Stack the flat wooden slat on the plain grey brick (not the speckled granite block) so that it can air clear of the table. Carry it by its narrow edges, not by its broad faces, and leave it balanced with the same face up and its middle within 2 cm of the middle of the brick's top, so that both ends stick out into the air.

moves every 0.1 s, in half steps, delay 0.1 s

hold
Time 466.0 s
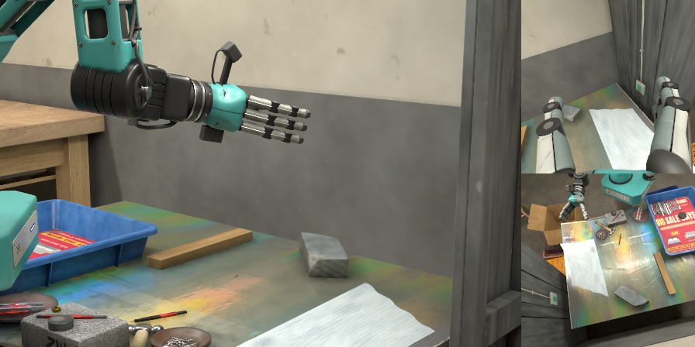C512 R505546575586520547545513412106t500436622i519563623m500562623r481563623

Ri500502499r500502499
Ri500509496r500509496
Ri500512494r500512494
Ri500520488r500520488
hold
Ri500512491r500512491
Ri500506495r500506495
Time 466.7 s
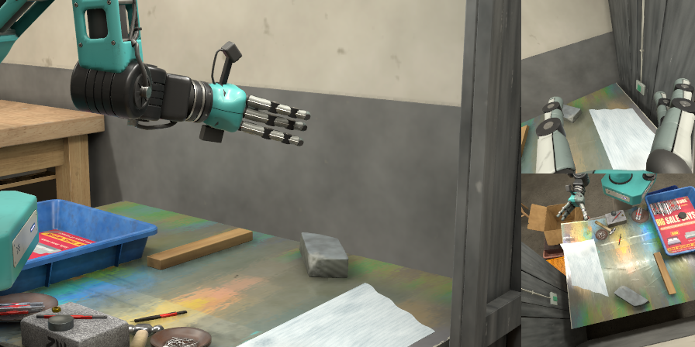C512 R505546575586520547545513412106t500436622i519582612m500562623r481582612

hold
hold
R498506513498500501500t500504500m500496500
R495518532496498502500t500507500m500493500
R492532557492494507500t500510500m500490500
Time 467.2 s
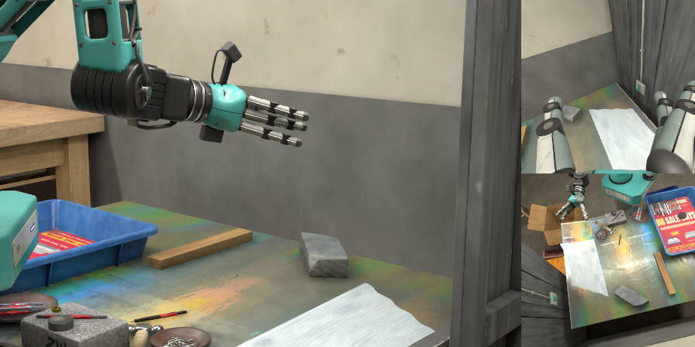C512 R505548578586522547545512412105t500439622i519586609m500559624r481586609

R488542577488492511500t500511500m500490500
R484546591484490513500t500510499m500489499
R481550595483490514500t500508499m500489499
R479548591481488515500t500506500m500489500
R477548592478488519500t500506500m500495500
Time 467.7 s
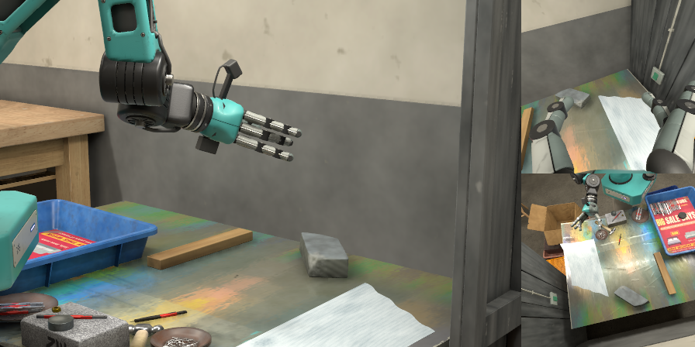C512 R500560602577538551553506415076t500452622i519586609m500543623r481586609

R476548590477488520500t500506500m500495500
R475546589476488518500t500508500
R475546589474488519500t500501500m500492500
R474546590475488521500t500513500i500498502m500474496r500498502
R473546588477488520500t500499499i500500499m500500501r500500499
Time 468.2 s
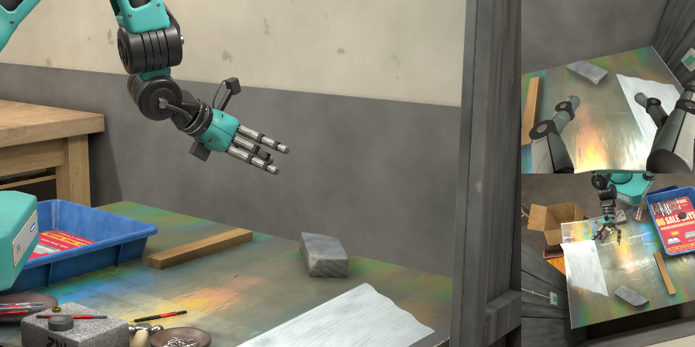C512 R493573627563561549563498422060t500458622i519586609m500532623r481586609

R472548591476488518500t500502499m500506500
R470550591477488517500t500500499m500512501
R469550590480488518500t500501500i500502498m500507500r500502498
R468550588481488515500t500501500i500502498r500502498
R467552589483490514500i500502498r500502498
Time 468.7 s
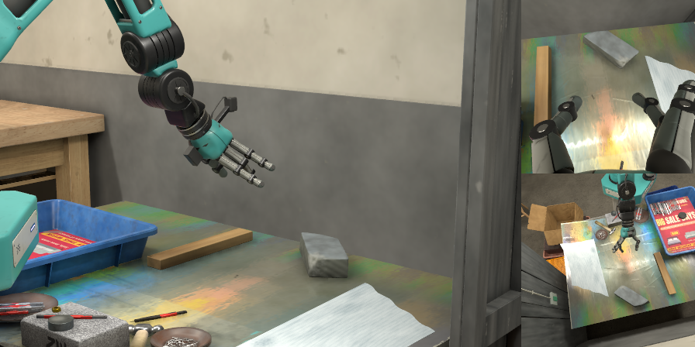C512 R484587651547578541572494431062t500461622i519583611m500537623r481583611

R466556587488492511500
R466556584492494507500i500502498r500502498
R465558583495496503500i500502498r500502498
R465562583i500502498r500502498
R466564580i500502498r500502498
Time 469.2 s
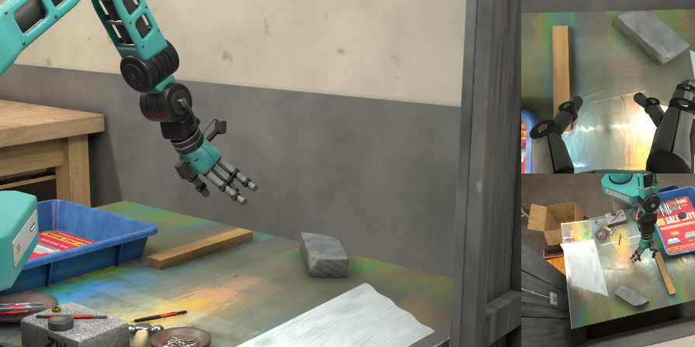C512 R476601672540584537575493435062t500461622i519581613m500538623r481581613

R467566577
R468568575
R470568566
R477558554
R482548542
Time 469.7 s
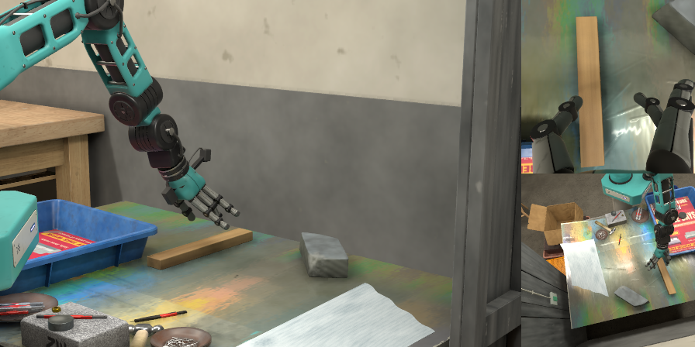C512 R466621693540584537576493435062t500461622i519580614m500538623r481580614

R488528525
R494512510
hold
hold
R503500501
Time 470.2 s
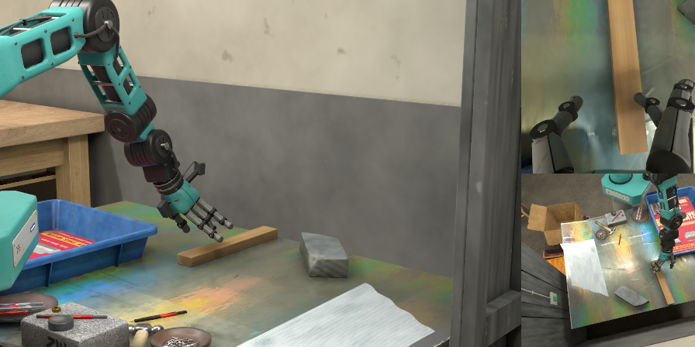C512 R465624697540584537575493435062t500461622i519580614m500538623r481580614

R519502506
R535504510
R552506515498498501500
R558510519496496502500
R552520520
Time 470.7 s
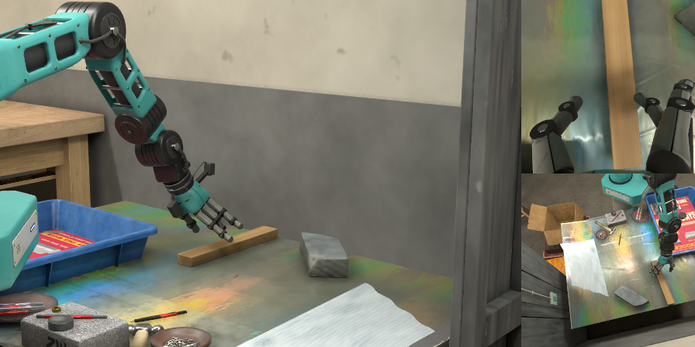C512 R473625699539584537576493436062t500461622i519580614m500538623r481580614

R538530520i500506494m500499500r500506494
R525532516t500503500m500495500
R514524513t500507500m500492500
R506514506t500510500m500489500
Rt500509500m500488500
